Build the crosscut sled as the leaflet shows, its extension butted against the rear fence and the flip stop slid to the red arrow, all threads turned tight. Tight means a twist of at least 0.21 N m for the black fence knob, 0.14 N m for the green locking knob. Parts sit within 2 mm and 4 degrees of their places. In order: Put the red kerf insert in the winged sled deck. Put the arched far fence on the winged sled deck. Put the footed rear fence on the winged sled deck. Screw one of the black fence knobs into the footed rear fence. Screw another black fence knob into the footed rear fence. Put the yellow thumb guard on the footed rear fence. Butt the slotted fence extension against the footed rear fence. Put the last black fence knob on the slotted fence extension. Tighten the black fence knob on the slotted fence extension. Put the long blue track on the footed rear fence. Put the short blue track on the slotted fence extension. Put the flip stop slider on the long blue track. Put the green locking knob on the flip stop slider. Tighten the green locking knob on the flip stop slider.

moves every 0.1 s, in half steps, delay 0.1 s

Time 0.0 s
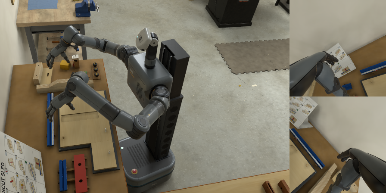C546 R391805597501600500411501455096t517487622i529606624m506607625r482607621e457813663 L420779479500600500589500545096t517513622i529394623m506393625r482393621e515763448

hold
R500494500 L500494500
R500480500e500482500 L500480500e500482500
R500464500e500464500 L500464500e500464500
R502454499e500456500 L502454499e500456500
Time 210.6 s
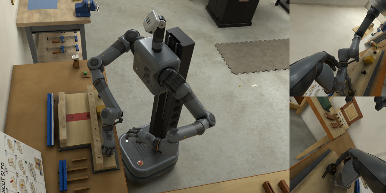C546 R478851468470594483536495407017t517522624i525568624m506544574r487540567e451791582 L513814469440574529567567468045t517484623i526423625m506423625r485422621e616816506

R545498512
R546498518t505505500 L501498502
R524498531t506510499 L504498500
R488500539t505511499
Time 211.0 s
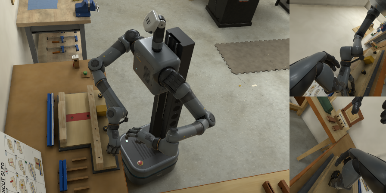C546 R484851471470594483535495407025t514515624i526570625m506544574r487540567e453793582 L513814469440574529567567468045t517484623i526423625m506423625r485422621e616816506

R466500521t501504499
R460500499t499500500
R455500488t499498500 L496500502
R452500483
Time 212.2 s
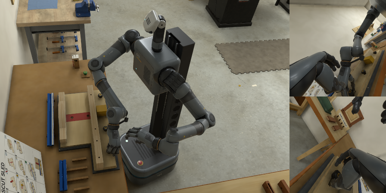C546 R485851472470594483536495407023t515518624i526570625m506544574r487540567e453793582 L513814469440574529567567468045t517484623i526423625m506423625r485422621e616816506

R465500524t502504500
R460500499t499500500
R455500488t499498500 L496498502
R452500483t499498500i500494500
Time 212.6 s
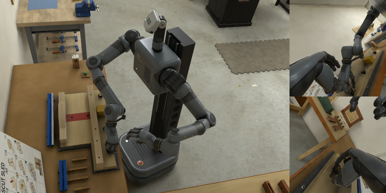C546 R480851475471594483537494407020t518524624i526577625m506544574r487540567e449793587 L515814469439574528567567468045t517484623i526423625m506423625r485422621e617816506

R477502471i499490499 L496500500
R515500462i499490499 L495500503
R536498478i500498500e522498472
R541500503i500501500e507500492 L504500500
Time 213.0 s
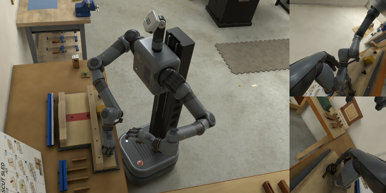C546 R478851468470594483536495407017t517522624i525568625m506544574r487540567e452792582 L513814469440574529567567468045t517484623i526423625m506423625r485422621e616816506

R545500512
R545498516t504505500
R523498529t506510499i500501500 L504500500
R488500539t505511499
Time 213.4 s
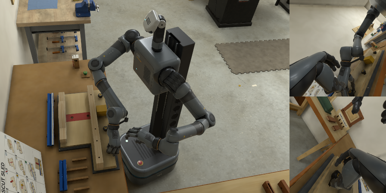C546 R485851472470594483536495407023t515517624i526570625m506544574r487540567e453792582 L513814469440574529567567468045t517484623i526423625m506423625r485422621e616816506

R465502524t502504499
R460500499t499499500 L496498502
R455500488 L496498502
R452502483i500494500 L497500499
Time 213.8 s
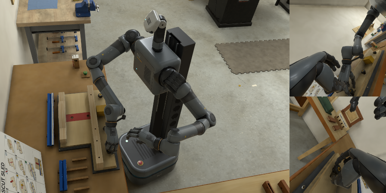C546 R481851475471594483537494407019t518524623i526575625m506544574r487540567e449793587 L514814469439574529567567468045t517484623i526423625m506423625r485422621e617816506

R477502471i499490499
R515500462i499490499 L495500503
R536498478i500498499
R541498503i500501500e507502492 L506500499
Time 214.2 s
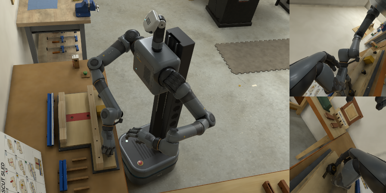C546 R477852469470594483536495407017t517523623i525569625m506544574r487540567e452791582 L513814469440574529567567468045t517484623i526423625m506423625r485422621e616816506

R545500512e504504498
R545498516t505505500
R521498530t506510500i500501500
R490500540t506511500
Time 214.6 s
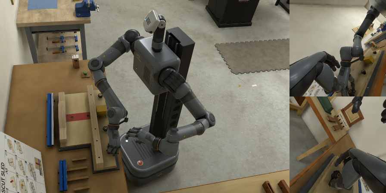C546 R485851472470594483536495407023t515517624i526569625m506544574r487540567e453792582 L513814469440574529567567468045t517484623i526423625m506423625r485422621e616816506

R482502531t502505500 L501500497
R489500514t499500500
Rt498498500 L496500502
L500500500
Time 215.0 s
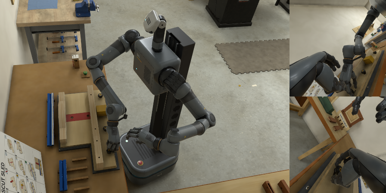C546 R483852477470594483536494407016t518525624i526571625m506544574r487540567e449793587 L514814469440574529567567468045t517484623i526423625m506423625r485422621e616816506

R496500497i500498500
R483500493
R470500488i500498500
R454500487
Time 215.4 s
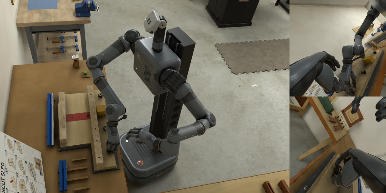C546 R482852475470594483536495407019t517523624i526573625m506544574r487540567e449793587 L514814469439574529567567468045t517484623i526423625m506423625r485422621e616816506

R448500485i499494499
R477502471i499490499 L495500503
R515500462i499490499
R538498477i500498500e522498472
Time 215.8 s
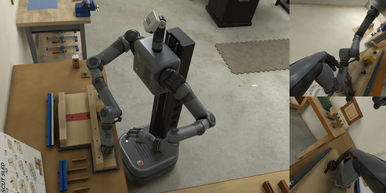C546 R475852471470594484536495407018t517523624i526571625m506544574r487540567e450791585 L514814469440574529567567468045t517484623i526423625m506423625r485422621e616816506

R542498500i500501500 L505500497
R544498512i500503500
R548498517t505505500
R524498531t507509499 L503498501
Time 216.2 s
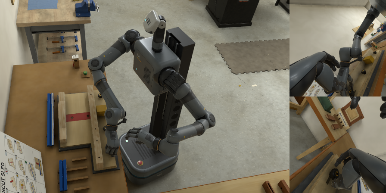C546 R483852470469594484535495407025t512515624i526570625m506544574r487540567e452792582 L513814469440574529567567468045t517484623i526423625m506423625r485422621e616816506

R492498539t507511499
R467502523t502504499
R460500499t499500500
R453500489t498498500 L496500502
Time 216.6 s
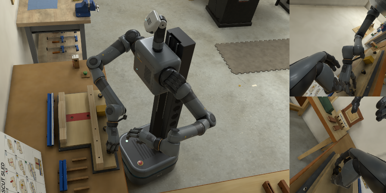C546 R482852475470594483536494407017t519525623i526573625m506544574r487540567e449793587 L514814469439574529567567468045t517484623i526423625m506423625r485422621e616816506

R450500484i500496500
R473502471i499491499 L496502500
R512502461i499490499e528494460
R533498477i500497500
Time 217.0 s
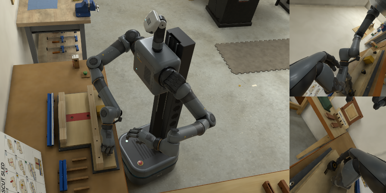C546 R476852470470594483536495407017t517523623i526570625m506544574r487540567e450791585 L514814469440574529567567468045t517484623i526423625m506423625r485422621e616816506

R541498503i500501500
R546500513 L504498500
R550498516t505503500
R527496520t508508500i500501500
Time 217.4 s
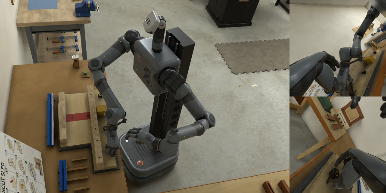C546 R483852470469594484535495407025t511515623i526569625m506544574r487540567e452792582 L513814469440574529567567468045t517484623i526423625m506423625r485422621e616816506

R499496521t507511500
R475500508
R471502494t500501500
R477500493t498499500 L496500502
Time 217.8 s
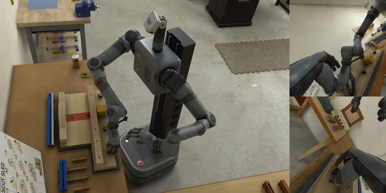C546 R483852473470594483536495407016t520524624i526570625m506544574r487540567e451792584 L514814469439574529567567468045t517484623i526423625m506423625r485422621e616816506

Rt496499500
hold
hold
hold
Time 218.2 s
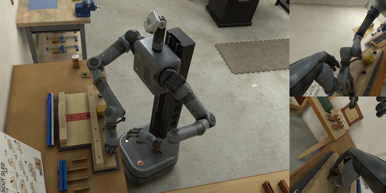C546 R481852472470594483536495407018t516522624i526570625m506544574r487540567e450792584 L514814469440574529567567468045t517484623i526423625m506423625r485422621e616817506

hold
R502500499
Rt501500500
hold
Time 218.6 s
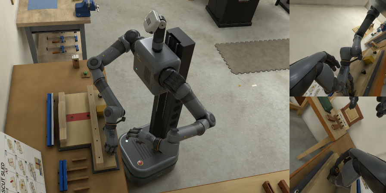C546 R480852472470594483536495407018t516522624i526570625m506544574r487540567e450792584 L514814469440574529567567468045t517484623i526423625m506423625r485422621e616817506

hold
R502500499500502500500t501501500i500496500
R504500498500506500500t500501500
R502500499500506500500i499496500
R500500500500504500500t501507499i500496499
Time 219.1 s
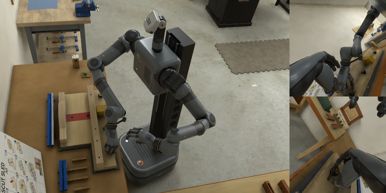C546 R481852472469594484533495406018t516521624i525568625m506544574r487540567e451792584 L514814469440574529567567468045t517484623i526423625m506423625r485422621e616817506

R500500500500504500500t502520495i499485495m500500498r500500497
R500500500500508500500t503531490i498474489m500500497
R502498499500514500500t504533488i498471487m500500497r500500497
R502498499500522500500t505533488m500500497r500500497e511506490
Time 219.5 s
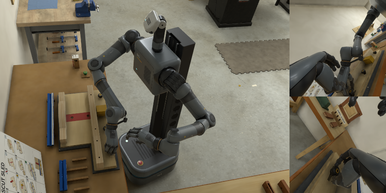C546 R481852472469594486528495404014t515524623i525566624m506544572r487540564e452793583 L514814469440574529567567468045t517484623i526423625m506423625r485422621e616817506

R501498497500526500500m500500497r500500497
R499498498500526500500m500500497r500500497
R499498498500526500500m500500497r500500497
R499498498501528502500
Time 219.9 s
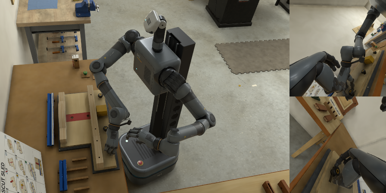C546 R481852472467594492509495401013t512525623i525565624m506544569r487540561e454796581 L514814469440574529567567468045t517484623i526423625m506423625r485422621e616816506

R497498499501528502500t511532489i498474489m500500497r500501497
R497496499501528502500
R498498501501528502500
R498498501500526500500t511531490i498475490m500501498r500501499
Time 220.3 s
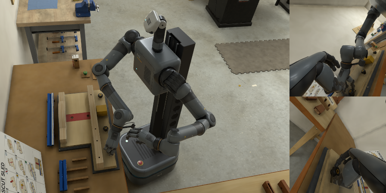C546 R481852472466594499489495401013t512524623i525564624m506544565r487541558e459798578 L514814469440574529567567468045t517484623i526423625m506423625r485422621e616816506

R498498501500520500500e515496484
R500498500501514502500t512530490i498476490r500501499
R500498500501512502500t512529490r500501499e507486488
R498498501500510500500
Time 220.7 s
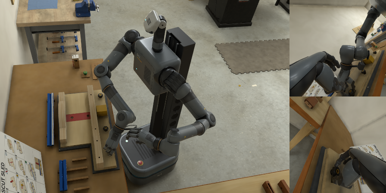C546 R481852472466594503477495403014t512525623i525564624m506545564r487542557e462798575 L514814469440574529567567468045t517484623i526423625m506423625r485422621e616816506

R500498500502510499500i498477491e506488488
R500498500502510499500
R500498500500510500500e506488488
R500498500500512500500e506488490
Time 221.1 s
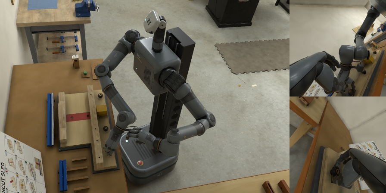C546 R481852472466594506471495405014t512524623i525565624m506545564r486543556e463796573 L514814469440574529567567468045t517484623i526423625m506423625r485422621e616816506

R500498500501512502500t513529491
R500498500501512502500e510490489
R500498500500510500500
R500500500500500500500
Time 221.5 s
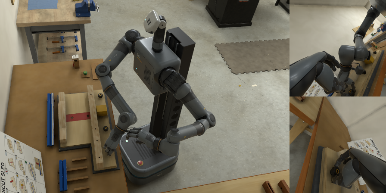C546 R481852472466594508463495407014t512524623i525564624m506545564r486543556e464794571 L514814469440574529567567468045t517484623i526423625m506423625r485422621e616816506

hold
Rt514529490
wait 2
Rt512528491i498478491
R500498500t507514497i499489497
Rt500499500i500499500e500490496
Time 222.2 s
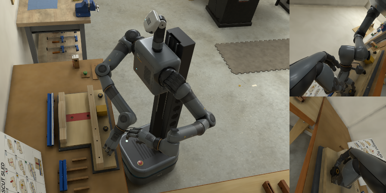C546 R481852472466594507464495407014t513524623i525564624m506545564r486543556e464793572 L514814469440574529567567468045t517484623i526423625m506423625r485422621e616816506

Ri500501500
Rt500499500i500502500
R501498502t501499500i500502500
Rt501498500i500503500
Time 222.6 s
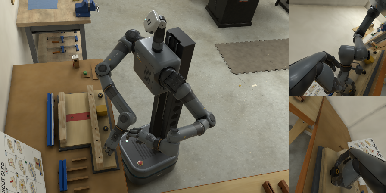C546 R481852472466594508464495407018t512521624i525567624m506545564r486543556e463792571 L514814469440574529567567468045t517484623i526423625m506423625r485422621e616816506

Rt501497500
R500496500m500500501r500500501
R500478500t502499500m500499505r500499505e492476497
R500462500t502501500i500501501m500500506e488458493
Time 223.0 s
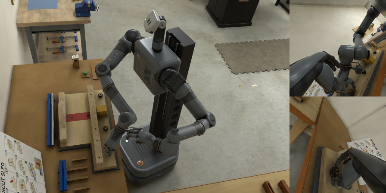C546 R481851472466594508464495407022t514519624i526569624m506545564r486543557e463792571 L514814469440574529567567468045t517484623i526423625m506423625r485422621e616816506

R500472500t502502500m500500506r500499505e493470495
R501490502t502502500m500500506r500499505e497488499
Ri500501500r500499505
Rt501501500m500500503r500499504
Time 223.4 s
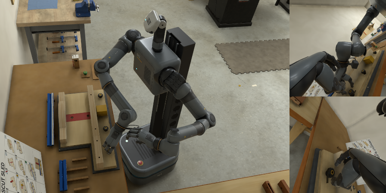C546 R481846472466594508464495407021t516520624i526570625m506544571r487541563e462786570 L514814469440574529567567468045t517484623i526423625m506423625r485422621e616816506

hold
Rm500500501 Lt500503501i500496501m500498500r500501499
Lt500512501i501487502m500491501r501514494
Lt500521500i502477500m500481501r502533476
Lt501523498i502477498m500475500r502535458
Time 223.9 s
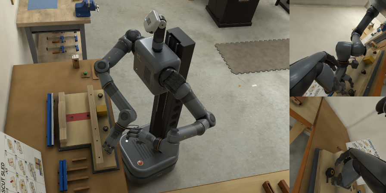C546 R481846472466594508464495407020t517521624i526571625m506544574r487540567e462786570 L514814469440574529567567468048t516486624i527420625m506422625r485423621e616816506

Lt501518497i501487498m500479499r501521455
Lt500510498i501493498
Lm500496499r500501490
Lr500500496
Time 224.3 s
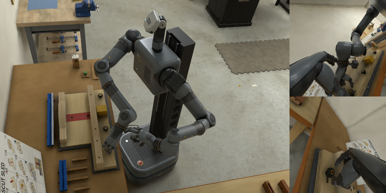C546 R481846472466594508464495407020t517521624i526571625m506544575r487540567e462786570 L514814469440574529567567468096t517512622i529396624m506394625r487460571e616816506

R498498501 Lt500498501i500503501m500503500
R498486501497498499500 Lt500492502i499509501m500508500
R497472504496498500500 Lt500489502i499512501m500512500
R490454511491496500500 Lt500490501i499511500m500512500
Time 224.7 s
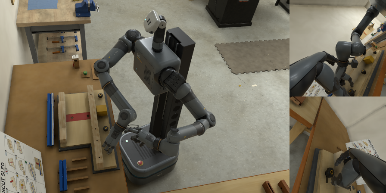C546 R481845472466594507464494407020t517521624i526571625m506544575r487540567e461785571 L514814469440574529567567468096t517510623i529399625m506396625r487460567e616816506

R477438522486492498500 Lt500488500i499510499m500512500
R457428540479488497500 Lt500490500i499510500m500512500
R441426557474486497500e416480598 L497498504t500489500i500504500m500511500
R428434572471484496500e417488624 L486500509t500496500i500505500m500505500
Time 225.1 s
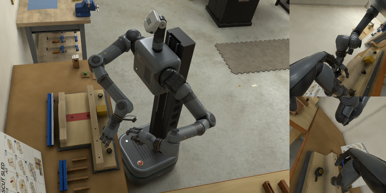C546 R477834475467594497468486406020t517521624i526571625m506544575r487540567e450782580 L514814469439574529567567468070t517497624i527412625m506410625r487460567e616816506

R423444579471482494500e429498643 L473500513499498498500t500497500i500504500m500503500
R421456584471482494500e445500655 L454500520497496495500t500497500
R418464588472484493500 L436500524497494493500
R421470593474484492500 L414498530497490493500t500496500i500502500m500503500r500500499
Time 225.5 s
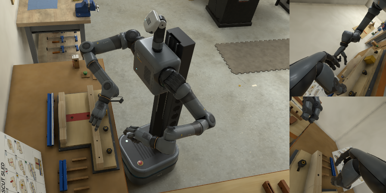C546 R460819492473591469481463409020t517521624i526571625m506544575r487540567e435781611 L508815471441576527569565469055t517490624i527419625m506418625r487460567e616816504

R424476596474484492500 L397496534496488491500t500499500i500500499m500501500r500500499
R428480601477486493500 L388494534494486487500t500497500i500502500m500502500
R432484603479486492500 L382494532494486487500t499500500i500499500m500499500r500500501e457438401
R437488605479486492500 L382492532494486487500r500500501e437432397
